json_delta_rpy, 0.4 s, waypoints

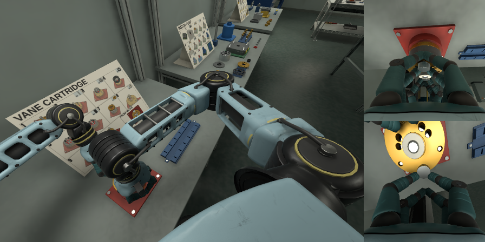R 289 -17 114, -1 0 -100, 9 -100 0, 14, tips 19 -16 130, 19 14 129, -19 7 129, -19 -2 128. L 400 22 104, -44 -16 -88, 34 -94 0, 0, tips 19 3 130, 19 -6 131, -19 -14 130, -19 12 129. Base. Camera 115 -46 575, 53 -38 -76, -58 -81 0

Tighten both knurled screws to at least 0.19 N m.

{"right": {"position": {"x": 0.8, "y": -0.1, "z": 0.2}, "rotation": {"roll": 0.0, "pitch": -0.2, "yaw": -0.2}, "grip": 0.22, "thumb": {"thumb_x": 0.0, "thumb_y": -7.4, "thumb_z": 0.7}, "index": {"index_x": 0.0, "index_y": 7.7, "index_z": 0.8}, "middle": {"middle_x": 0.0, "middle_y": 9.3, "middle_z": 0.8}, "ring": {"ring_x": 0.0, "ring_y": -11.1, "ring_z": 0.9}}, "left": {"position": {"x": 1.7, "y": 0.2, "z": 0.3}, "rotation": {"roll": 0.1, "pitch": 0.2, "yaw": 0.7}, "grip": 0.27, "thumb": {"thumb_x": 0.0, "thumb_y": 21.4, "thumb_z": 1.1}, "index": {"index_x": 0.0, "index_y": -18.7, "index_z": -0.1}, "middle": {"middle_x": 0.0, "middle_y": -12.3, "middle_z": 1.0}, "ring": {"ring_x": 0.0, "ring_y": 13.3, "ring_z": 2.1}}, "base": {"forward": 0.1, "left": 0.1, "turn_left": 0.0}}
